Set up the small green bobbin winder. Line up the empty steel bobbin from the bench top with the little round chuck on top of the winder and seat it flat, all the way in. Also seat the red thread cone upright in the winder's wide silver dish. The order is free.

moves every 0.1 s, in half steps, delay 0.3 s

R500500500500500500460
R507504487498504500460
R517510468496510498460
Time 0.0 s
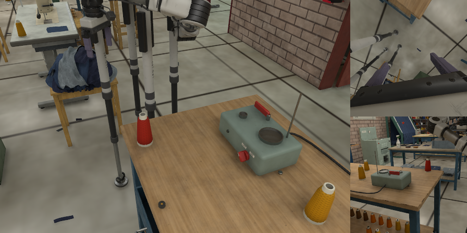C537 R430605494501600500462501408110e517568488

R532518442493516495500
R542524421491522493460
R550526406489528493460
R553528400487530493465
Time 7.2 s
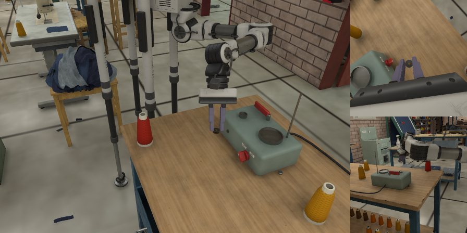C537 R536636419500586450400501500020e588595522

R574494582e537512599
R567500575
R553502559
R537502540
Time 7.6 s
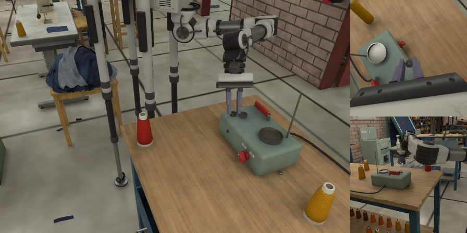C537 R552633436502586450400501498020e598596542

R518500520
hold
hold
hold
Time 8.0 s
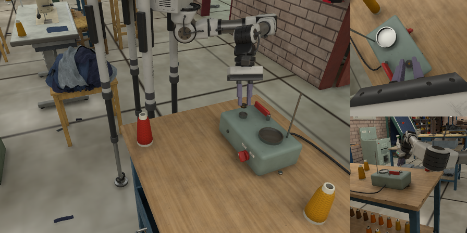C537 R560633445502587450400500498020e601598554

hold
R500500500
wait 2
R502512500
R502522500
R502528500
R502528500
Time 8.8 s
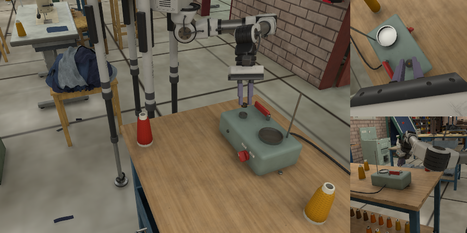C537 R560634445502587450400500498020e601598554

R502524500
R502518500
hold
hold
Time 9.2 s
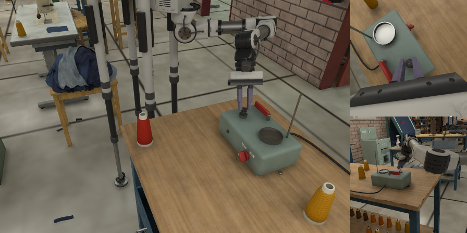C537 R560639445501587450400500498020e601601554

hold
R500502500
R500504500
R498506500
R498510500
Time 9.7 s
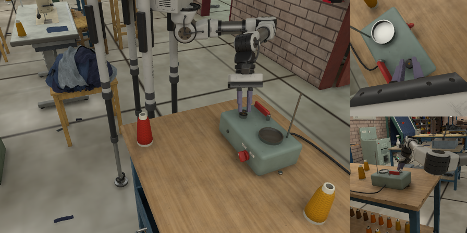C537 R560641445502587450400500498020e601601555

R500512500
R500512502
R500514502
R500516500
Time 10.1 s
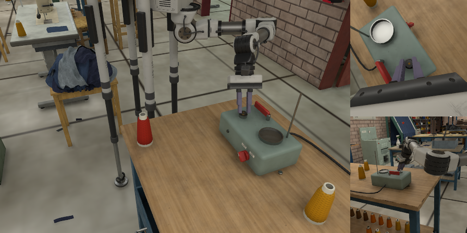C537 R560642445502587450400500498020e601602555

R500520500
R500524500
R502502498500500500500
R500502500502500500500
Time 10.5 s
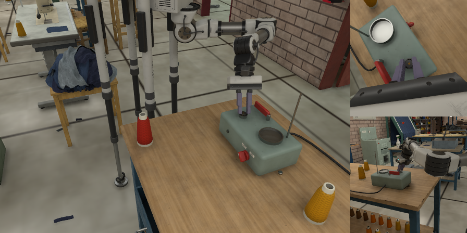C537 R560643445502586449400500498020e601603555

hold
R500502500
hold
hold
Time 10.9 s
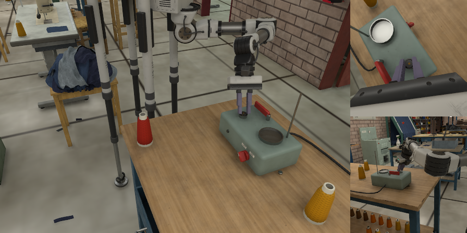C537 R560643445502586449400500497020e601602555

R500502500502500502510
R500502500502500502509
hold
hold
R498502500
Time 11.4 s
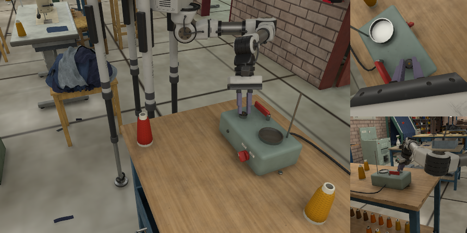C537 R560643445501586450400500498020e601602555

hold
hold
hold
hold
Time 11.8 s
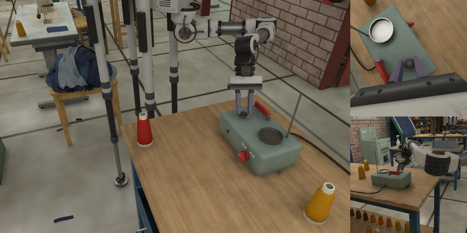C537 R560643445501587450400500497028e601602555

R498480500500500500540
R494456501500500500540
R476434499500500500540
R454428499500502500540
R423442496500502500540
R403462497500502500531
